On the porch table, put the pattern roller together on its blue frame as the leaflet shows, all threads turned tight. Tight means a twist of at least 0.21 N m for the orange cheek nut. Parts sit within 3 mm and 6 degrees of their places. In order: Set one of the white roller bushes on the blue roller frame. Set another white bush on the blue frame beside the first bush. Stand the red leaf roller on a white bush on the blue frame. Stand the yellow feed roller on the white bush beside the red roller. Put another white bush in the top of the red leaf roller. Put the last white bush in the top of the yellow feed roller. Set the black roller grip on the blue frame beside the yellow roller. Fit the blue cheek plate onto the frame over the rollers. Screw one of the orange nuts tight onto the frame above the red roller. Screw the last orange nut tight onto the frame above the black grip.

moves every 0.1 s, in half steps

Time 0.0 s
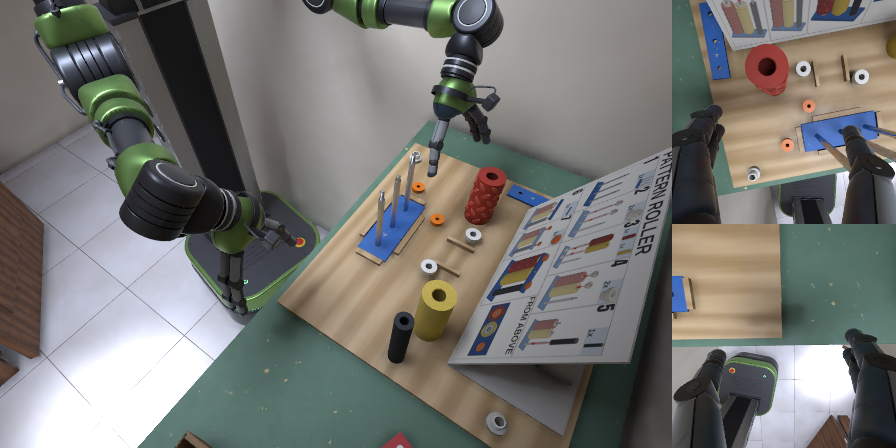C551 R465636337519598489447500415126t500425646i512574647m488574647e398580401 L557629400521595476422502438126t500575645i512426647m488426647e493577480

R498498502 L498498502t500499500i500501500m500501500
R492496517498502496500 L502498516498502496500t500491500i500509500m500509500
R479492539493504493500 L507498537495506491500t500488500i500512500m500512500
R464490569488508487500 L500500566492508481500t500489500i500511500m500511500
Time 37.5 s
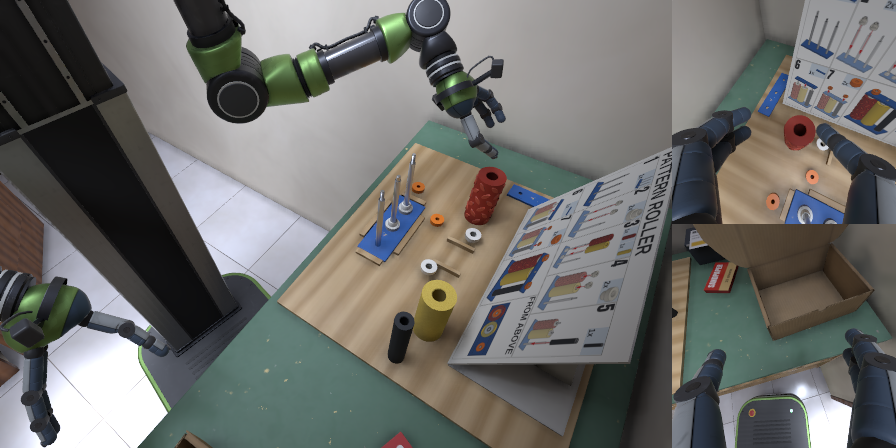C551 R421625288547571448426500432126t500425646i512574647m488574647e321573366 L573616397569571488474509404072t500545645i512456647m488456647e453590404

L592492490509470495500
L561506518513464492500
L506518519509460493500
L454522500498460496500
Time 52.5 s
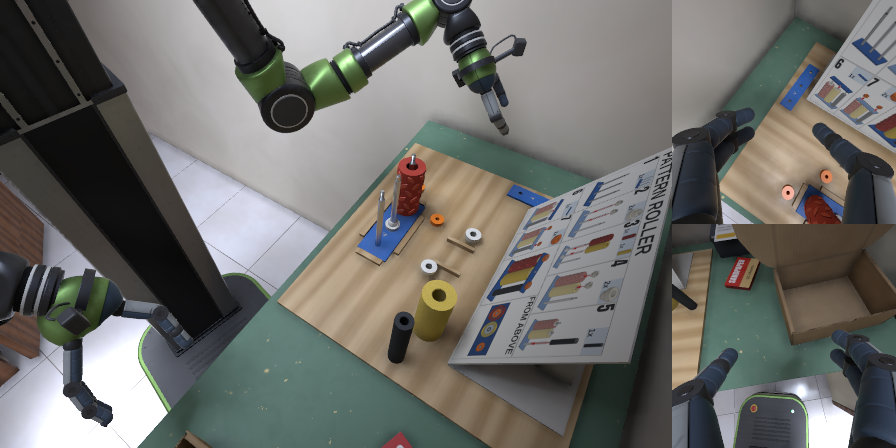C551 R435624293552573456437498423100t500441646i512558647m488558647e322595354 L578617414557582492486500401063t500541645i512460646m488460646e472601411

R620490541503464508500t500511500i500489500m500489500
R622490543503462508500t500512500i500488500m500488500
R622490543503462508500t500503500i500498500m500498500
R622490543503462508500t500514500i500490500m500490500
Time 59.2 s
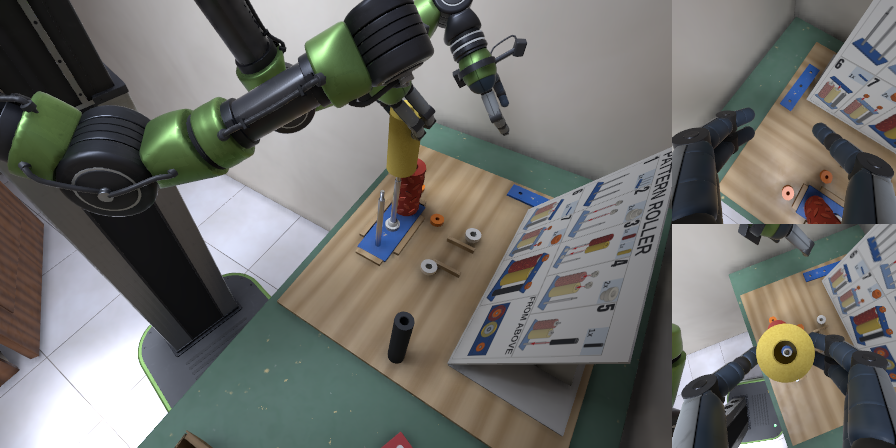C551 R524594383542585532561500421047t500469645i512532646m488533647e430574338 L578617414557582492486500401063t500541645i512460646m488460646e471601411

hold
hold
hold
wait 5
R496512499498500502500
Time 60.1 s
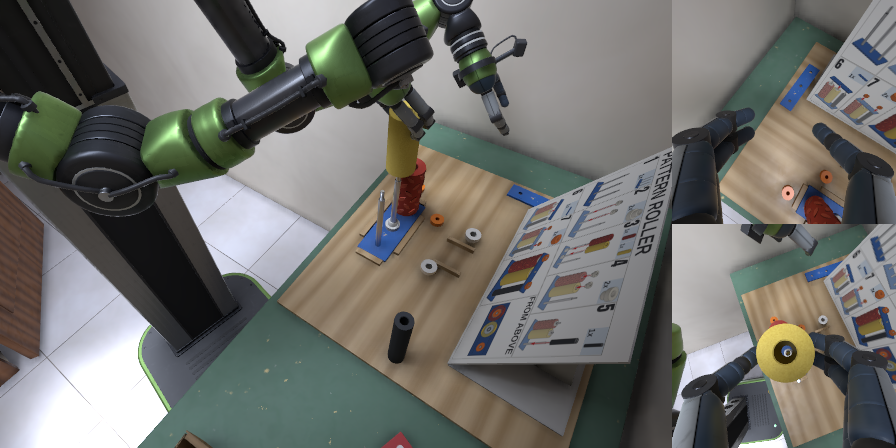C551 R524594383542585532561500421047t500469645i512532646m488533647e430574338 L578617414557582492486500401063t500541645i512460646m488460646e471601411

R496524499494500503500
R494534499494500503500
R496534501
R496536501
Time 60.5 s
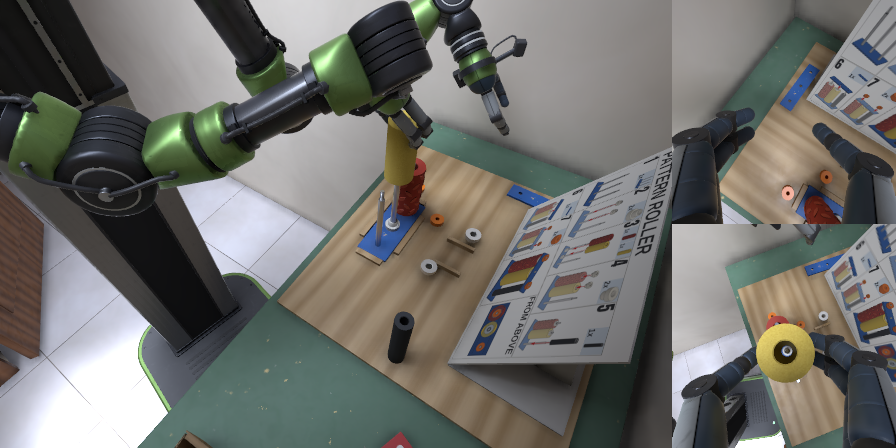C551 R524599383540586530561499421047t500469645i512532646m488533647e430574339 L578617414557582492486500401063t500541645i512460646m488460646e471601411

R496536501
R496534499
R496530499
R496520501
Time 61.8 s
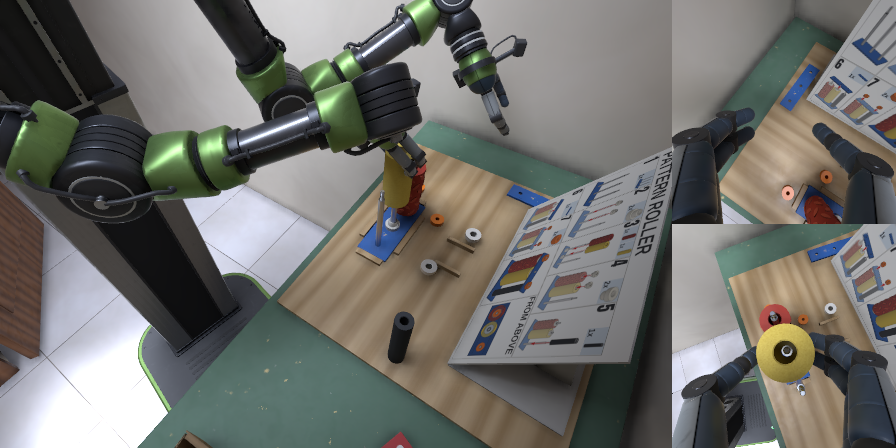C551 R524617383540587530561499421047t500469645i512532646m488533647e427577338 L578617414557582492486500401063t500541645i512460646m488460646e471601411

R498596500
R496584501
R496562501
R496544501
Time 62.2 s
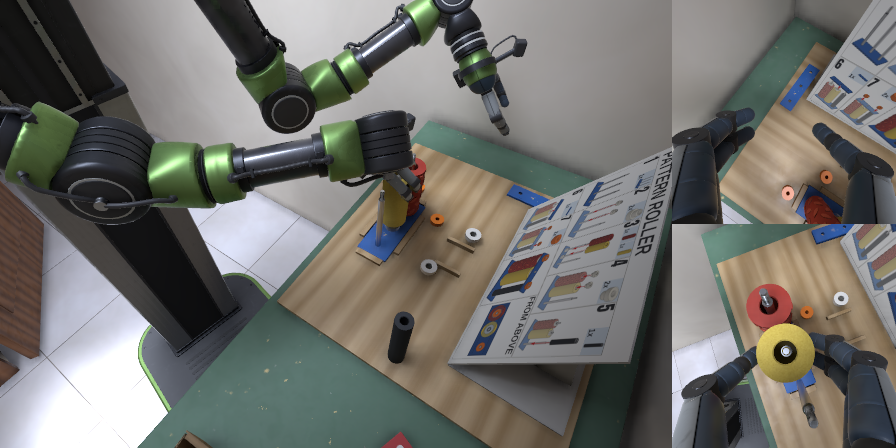C551 R524631383540587530561499421047t500469645i512532646m488533647e427578338 L578617413557582492486500401063t500541645i512460646m488460646e471601411

R496532501
R496524501
R496516501
Rt500515497m500484496
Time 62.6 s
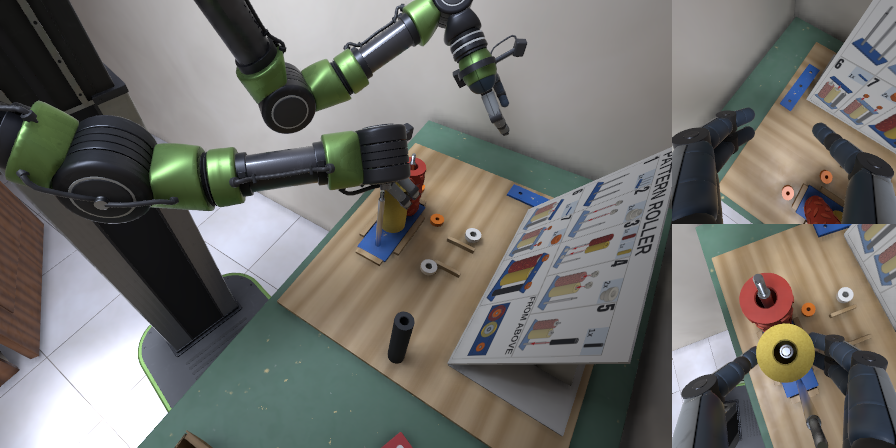C551 R524636383540586530561499421047t500469645i512532646m488533647e427577338 L578617413557582492486500401063t500541645i512460646m488460646e471601411

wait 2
Rt500512498i500489498m500488498
Rt500504499i500497499m500496499
Rt500499500i500501500m500501500
Rt500498500i500503500m500503500
Rt500497500i500504500m500503500
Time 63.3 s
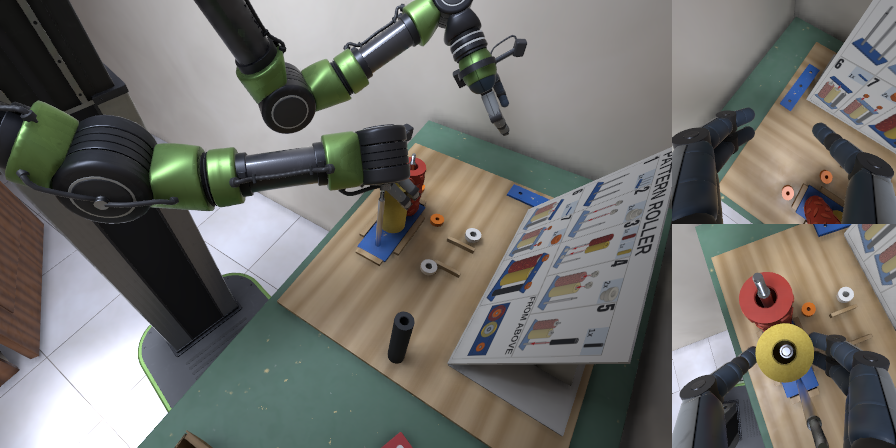C551 R524636383540586530561499421052t500466645i512534646m488535647e427577338 L578617413557582492486500401063t500541645i512460646m488460646e471601411

Rt500496500i500504500m500504500
Rt500494500i500505500m500505500
Ri500503500m500503500
hold
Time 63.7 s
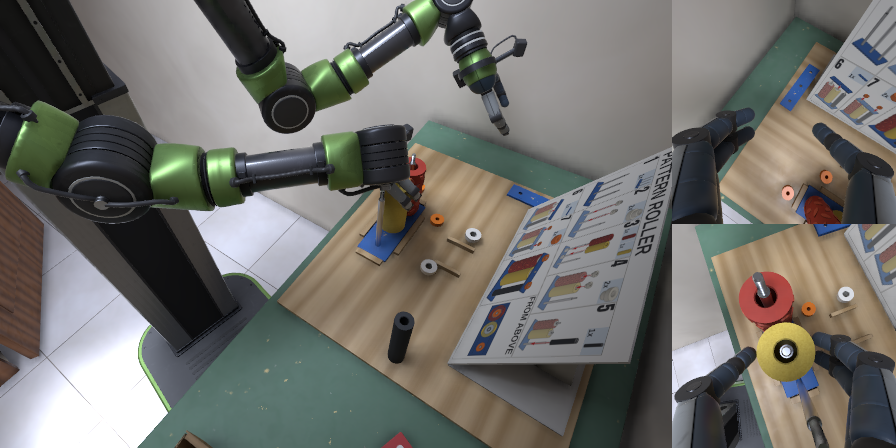C551 R524636383540586530561499421061t500460645i512539646m488539646e427577338 L578617414557582492486500401063t500541645i512460646m488460646e471601411

hold
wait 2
R491478493
R484456486t500504500i500496500m500496500
R483432474500504498500t500505500i500495500m500495500
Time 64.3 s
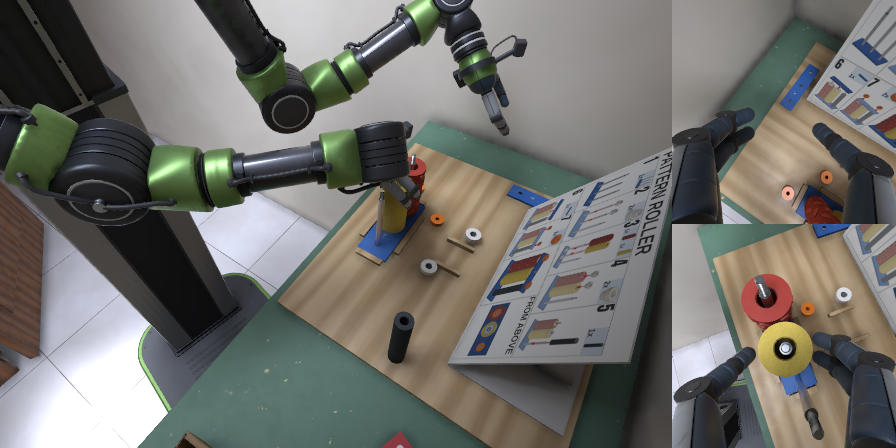C551 R523633382540586530561499421061t500460645i512538646m488539646e426579338 L578617414557582492486500401063t500541645i512460646m488460646e471601411

R489420459499508494500t500505500m500495500
R511428440498516486500t500505500i500495500m500495500
R532448421495524478500i500497500m500497500
R547478413495530474500t500512498i500491499m500491499
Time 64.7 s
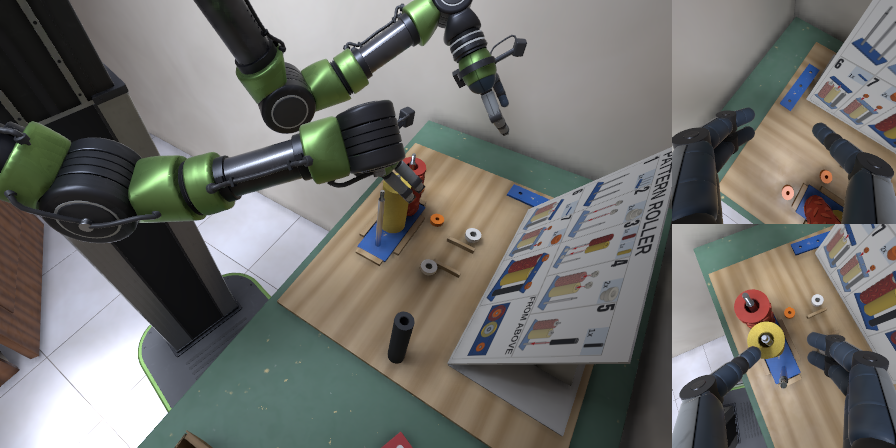C551 R525621373549584525554494416049t500466645i512533646m488533647e422583334 L578617413557582492486500401063t500541645i512460646m488460646e471601411

R551508413494530472500t500504500i500497500m500497500
R545538424496528472500t500499500i500500501m500500501
R534558437497526474500t500495501m500503500
R524560455495522478500i500502500m500502500
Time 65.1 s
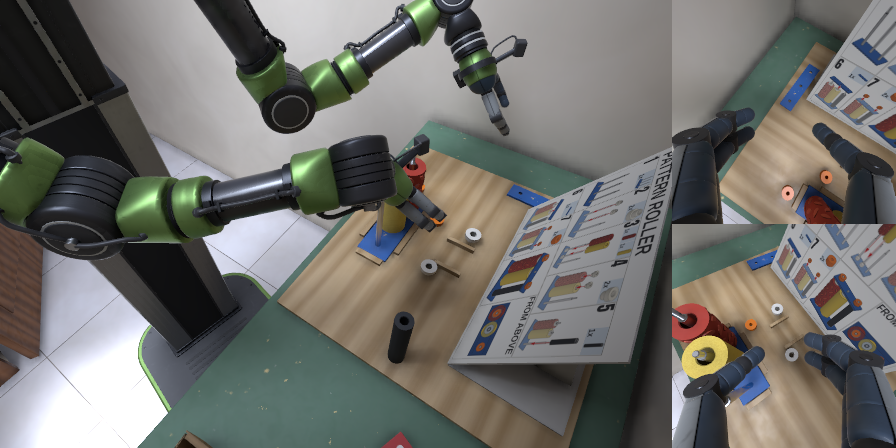C551 R534625359564576514537485409044t500469645i512530647m488531647e418587330 L578617413557582492486500401063t500541645i512460646m488460646e471601411

R516550468496518482500
R508532483
hold
R498504498500502498500
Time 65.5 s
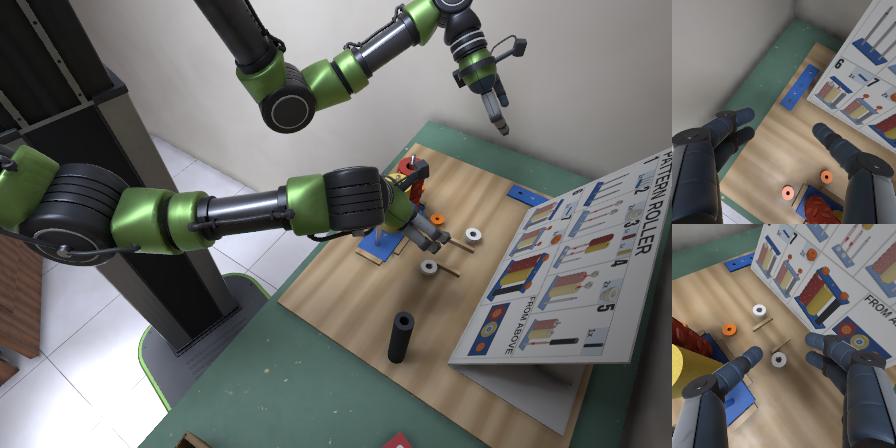C551 R536632354570571507529481406046t500468645i512531646m488531647e415588330 L578617414557582492486500401063t500541645i512460646m488460646e471601411

hold
hold
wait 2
R496498499 L496498499
R496498497 L494498497 B500502500
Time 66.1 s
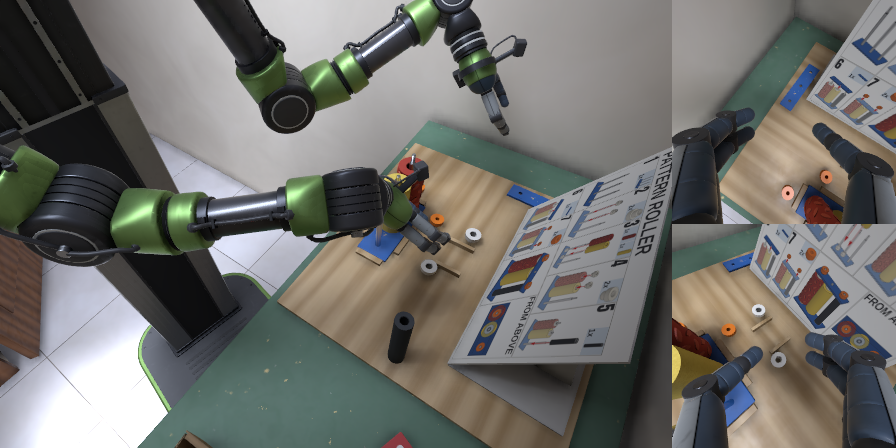C551 R536632354571571507528481406046t500468645i512531646m488531647e415589330 L578617413557582492486500401063t500541645i512460646m488460646e471601411

R493498495 L493498495 B499503500
R493498493 L493498493 B499504500
R491498493 L491498493 B499504500
R489496489 L489498489 B499505500
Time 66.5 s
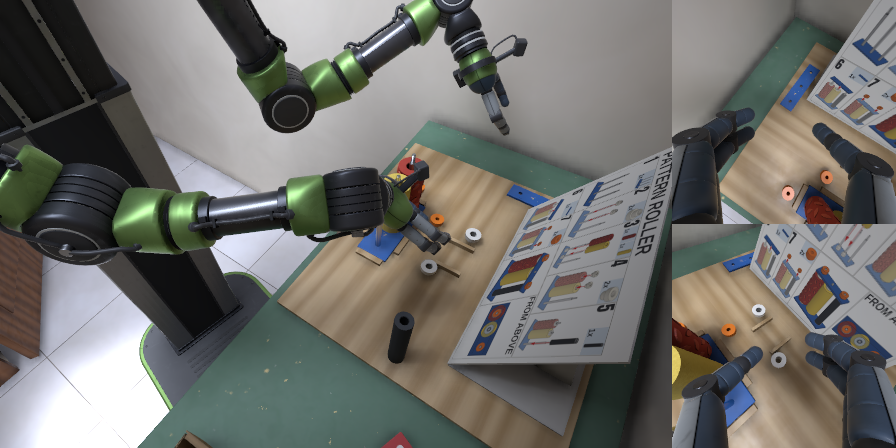C551 R536632355570571507529481406046t500468645i512531646m488531647e415589331 L578617414557582492486500401063t500541645i512460646m488460646e472602411

R488498487 L488498487 B499506500
R488498485 L486498486 B499507500
R486500486 L486498484 B498508500
R486498484 L486498482 B498509500
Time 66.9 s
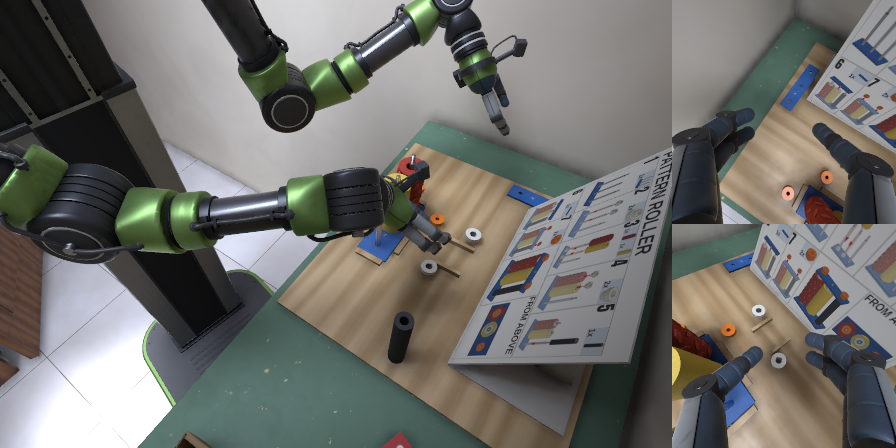C551 R537632355571571507529481406046t500468645i512531646m488531647e415590332 L578617414557582492486500401063t500541645i512460646m488460646e471602413

R484498482 L484498482 B498510500
R483498478 L481498480 B498510500
R481498476 L481498478 B497511500
R479498476 L481496476 B497511500
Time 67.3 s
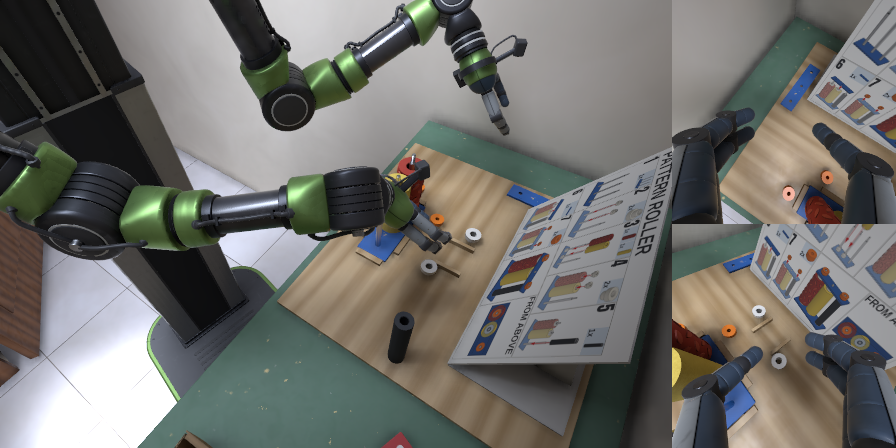C551 R537632355571571507529481406046t500468645i512531646m488531647e416592334 L579617414557582492486500401063t500541645i512460646m488460646e471603415

R479498476 L481496474 B498512500
R479498475 L479498475 B498513500
R478500473 L478500473 B497514500
R478500473 L478500473 B497514500
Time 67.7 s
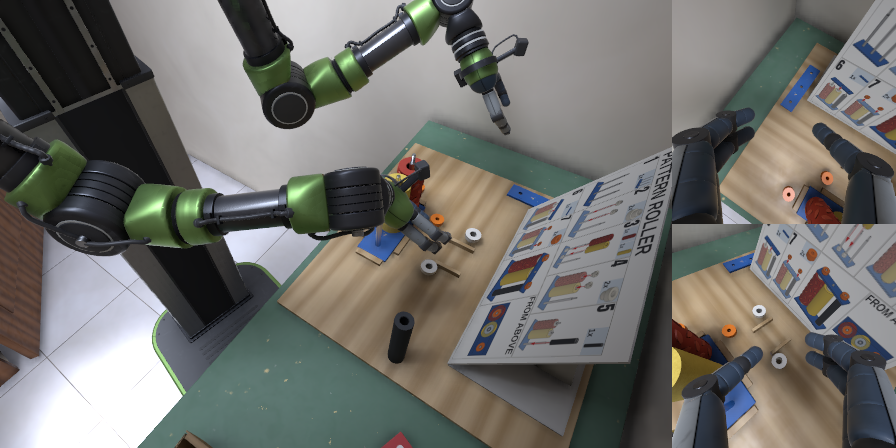C551 R537632355570571507529481406046t500468645i512531646m488531647e416594338 L579617414557582492486500401063t500541645i512460646m488460646e471604418

R476498471 L474498471 B497514500
R476496469 L474496469 B497515500
R474498467 L474496467 B496515500
R476498467 L474498467 B496515500
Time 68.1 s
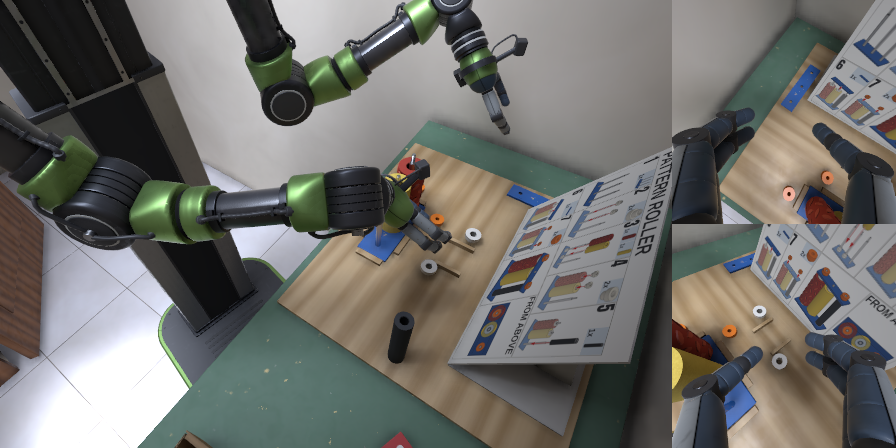C551 R537632355571570507528481406046t500468645i512531646m488531647e416596341 L579617414557582493487500401063t500541645i512460646m488460646e471605422

R474498467 L474498467 B497516500
R472498467 L474498467 B497517500
R473500465 L474500467 B497516500
R475498465 L473498465 B496516499
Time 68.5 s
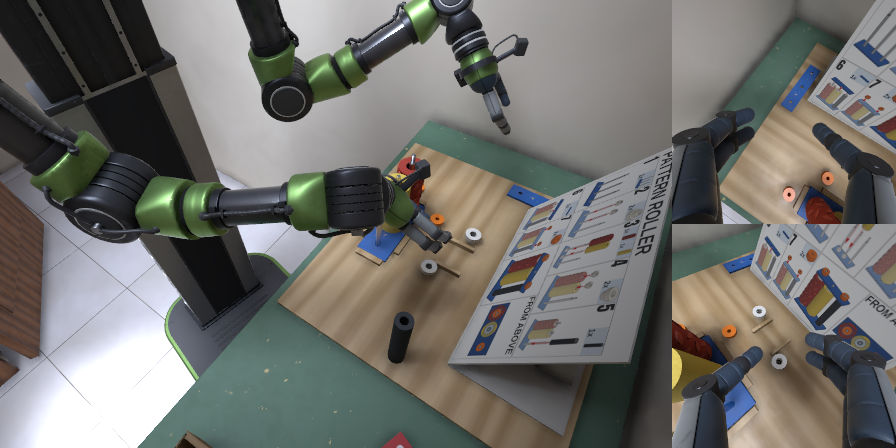C551 R537632355571571507528481406046t500468645i512531646m488531647e417597345 L579617414557582492487500401063t500541645i512460646m488460646e471606426

R471498465 L471498465 B496517499
R471498465 L471496463 B496517500
R472498467 L471498465 B497517500
R473500465 L473498465 B497517500
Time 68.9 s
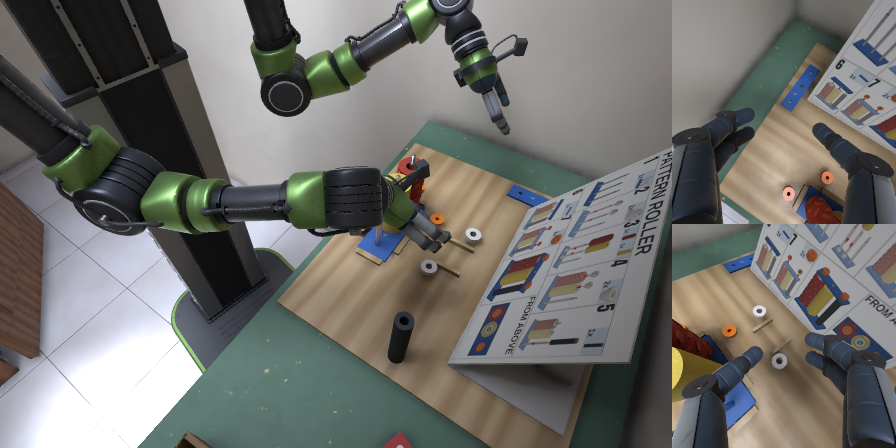C551 R537632355571570507528481406046t500468645i512531646m488531647e418599350 L579617414557582492486500401063t500541645i512460646m488460646e471606431

R473500465 L473498465 B496517500
R473498465 L471500465 B496517500
R471496465 L471498465 B497516500
R471498465 L472498467 B497516500
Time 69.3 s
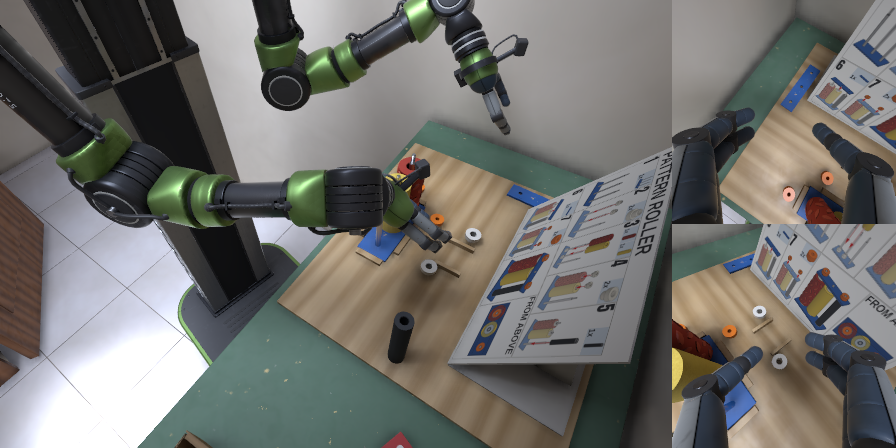C551 R537632355571571507528481406046t500468645i512531646m488531647e419600355 L579617414557582492486500401063t500541645i512460646m488460646e471607436

R473500465 L473498465 B496516500
R476498467 L474498467 B496516500
R476498469 L474498469 B497515500
R476498469 L474498469 B497515500
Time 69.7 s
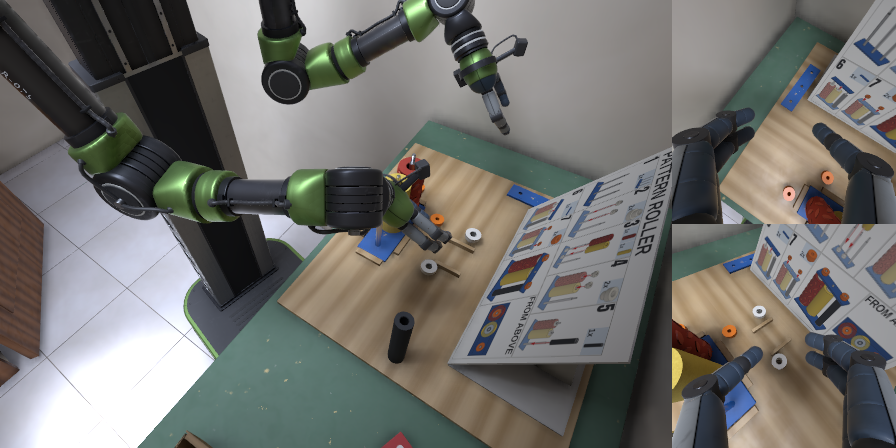C551 R537632355571570507528480406046t500468645i512531646m488531647e420601359 L579617414557582492486500401063t500541645i512460646m488460646e471607442

R476500469 L476496469 B497515500
R476500471 L476498469 B497514500
R476498473 L476498473 B497514500
R476498473 L476498473 B497513500
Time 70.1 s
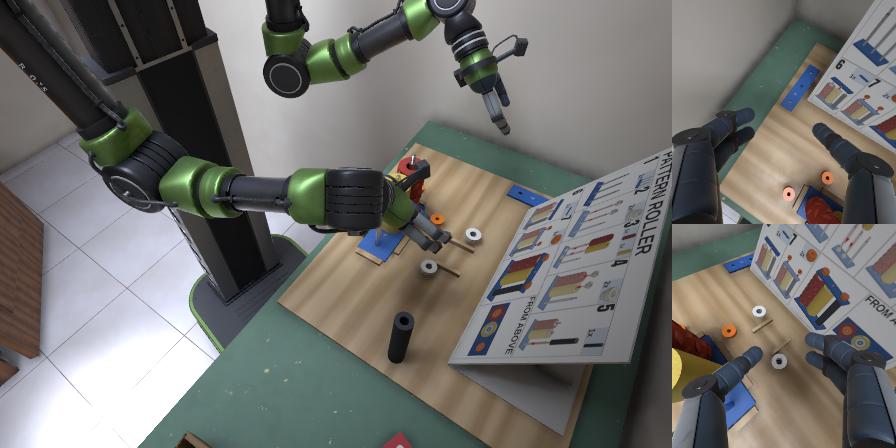C551 R537632355571570507528481406046t500468645i512531646m488531647e422602363 L579617414557582492486500401063t500541645i512460646m488460646e472607448

R479498475 L479498475 B498512500
R479498475 L479498475 B498512500
R481500474 L481498474 B498512500
R481500478 L481498478 B497510500
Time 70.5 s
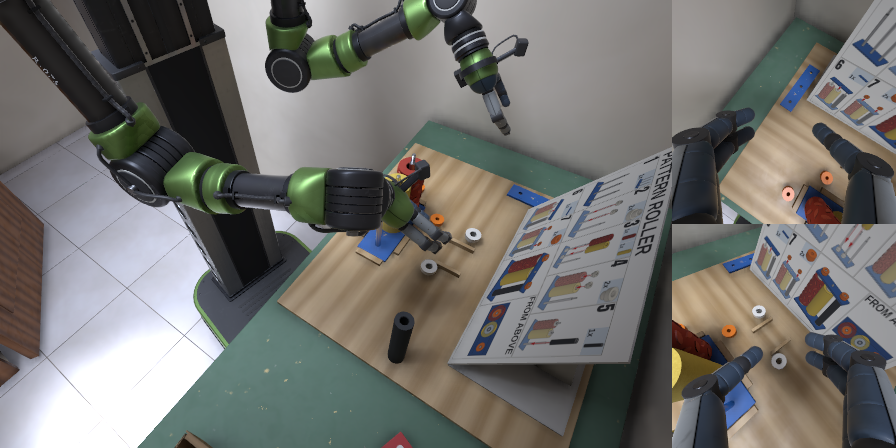C551 R537632355571571507528481406046t500468645i512531646m488531647e423602367 L579617414557582492486500401063t500541645i512460646m488460646e473606453

R483498480 L483498480 B498509500
R484498482 L482498482 B498509500
R484498482 L484498482 B498509500
R488498483 L486500484 B498507500
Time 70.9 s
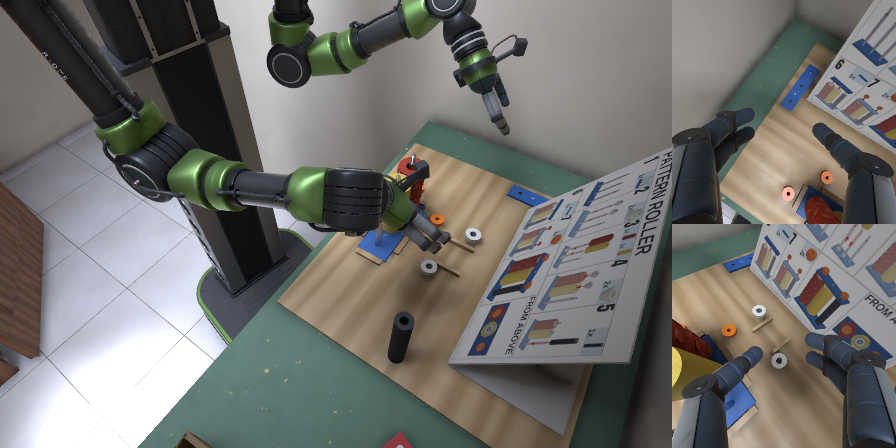C551 R537632355571571507528481406046t500468645i512531646m488531647e424602370 L579617414557582492486500401063t500541645i512460646m488460646e473606457

R488498485 L488498487 B499506500
R488498487 L488498487 B499506500
R489498489 L488498487 B499505500
R491498493 L491498491 B499504500
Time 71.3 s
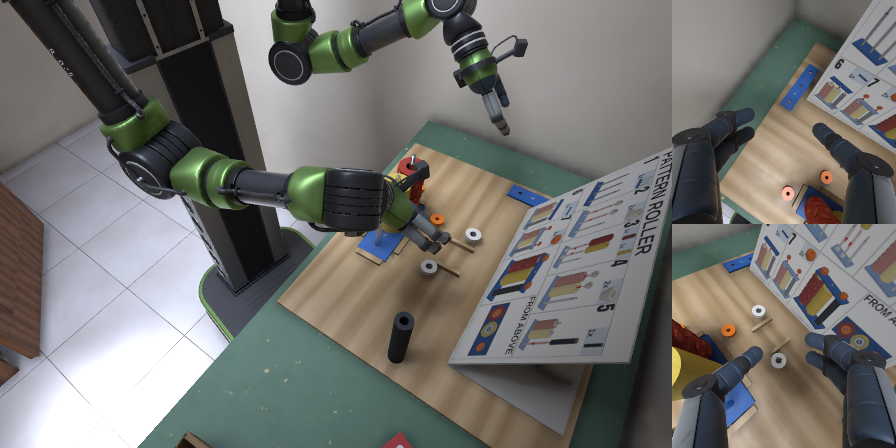C551 R537632354571571507528481406046t500468645i512531646m488531647e425603371 L579617413557582492486500401063t500541645i512460646m488460646e474606460

R493498493 L493498495 B499503500
R493500495 L494498497
L496498497 B500501500
hold
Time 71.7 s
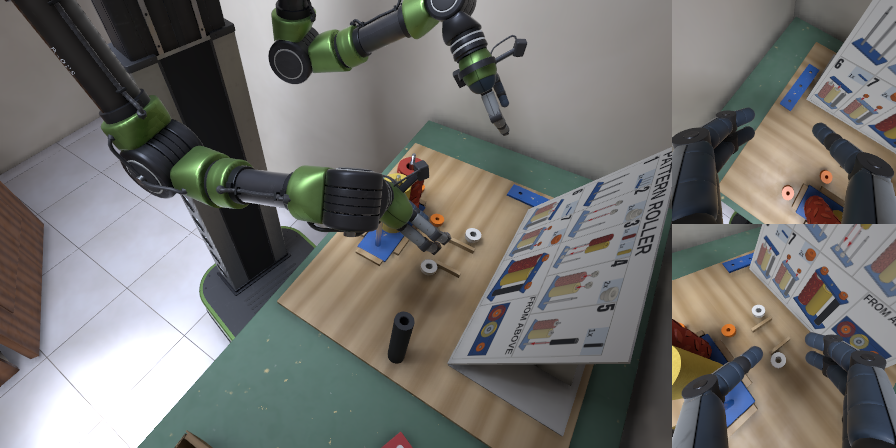C551 R536632354571570507528481406046t500468645i512531646m488531647e425603372 L578617413557582492486500401063t500541645i512460646m488460646e474606461

hold
hold
hold
R494520501
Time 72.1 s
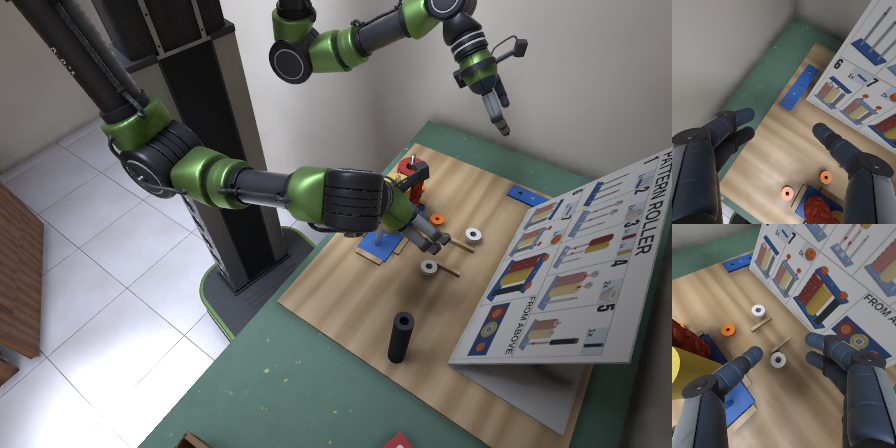C551 R536632354571571507528481406046t500468645i512531646m488531647e425603372 L578617413557582492486500401063t500541645i512460646m488460646e474606461

R492544497
R491568495
R491578495
R498572498500498500500
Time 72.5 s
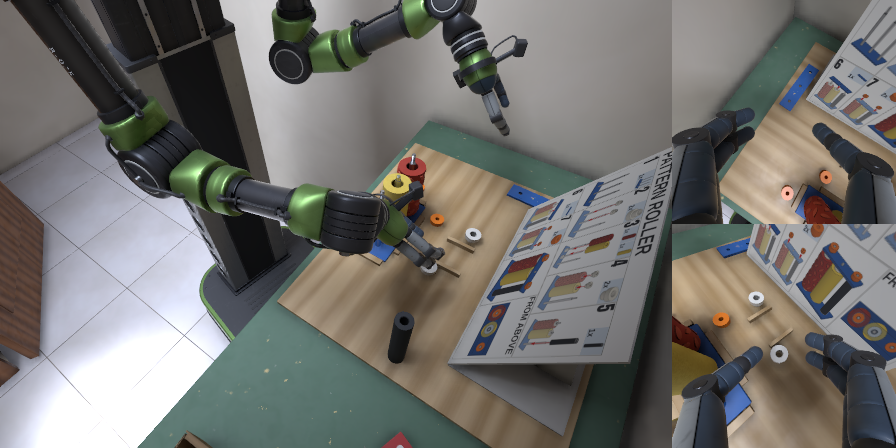C551 R535644354570571507528481406046t500468645i512531646m488531647e424603372 L578617413557582492486500401063t500541645i512460646m488460646e474606461

R504558499
R506534501
hold
hold
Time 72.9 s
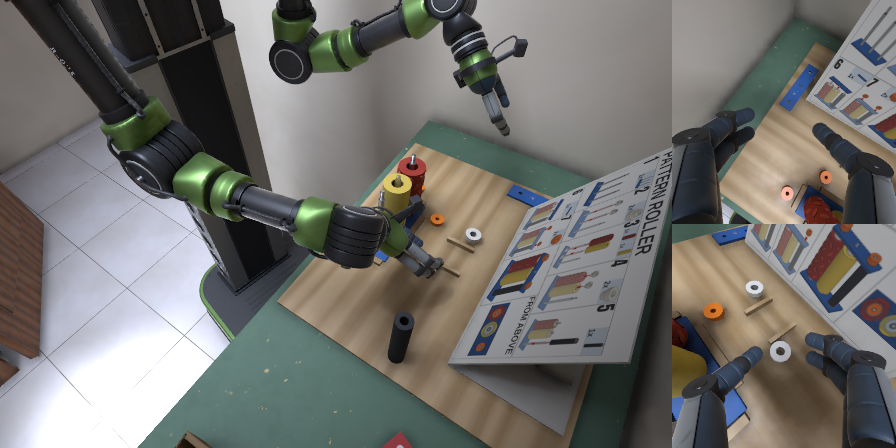C551 R536650354570571507529481406046t500468645i512531646m488531647e425603372 L578617413557582492486500401063t500541645i512460646m488460646e474606461

hold
hold
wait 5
R504518501
R511534505
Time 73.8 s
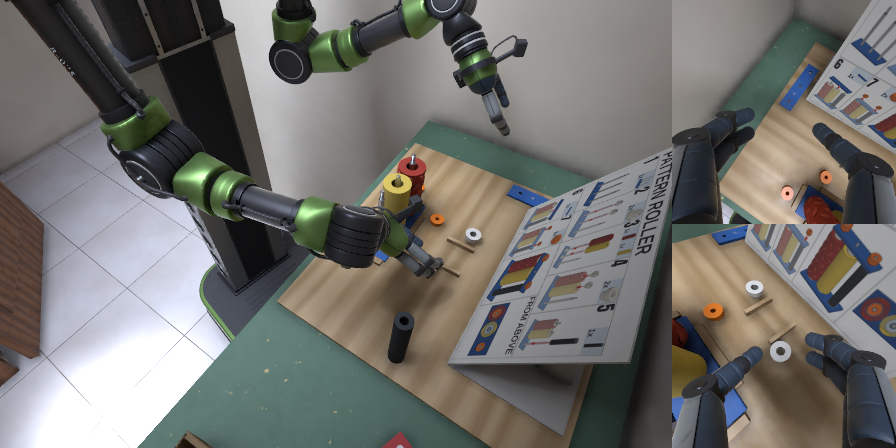C551 R537650354570571507529481406046t500468645i512531646m488531647e425603372 L578617413557582492486500401063t500541645i512460646m488460646e474606461

R513546506
R515542506
R511536505
R508530503t500504500i500496500m500496500
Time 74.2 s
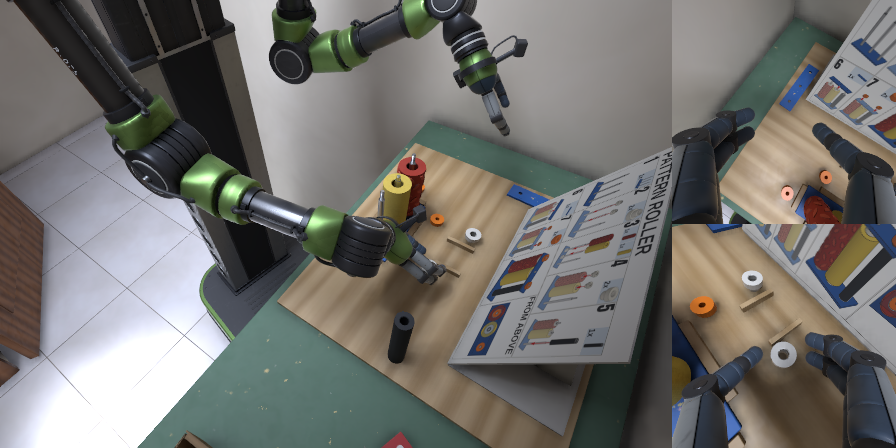C551 R539658355570571507529481406046t500468645i512531646m488531647e428602371 L578617413557582492486500401063t500541645i512460646m488460646e474606461

R504520501t500508500i500493500m500493500
R502510500t500508498i500494499m500494499
Rt500502500i500498500m500498500
Rt500504500i500496500m500495500
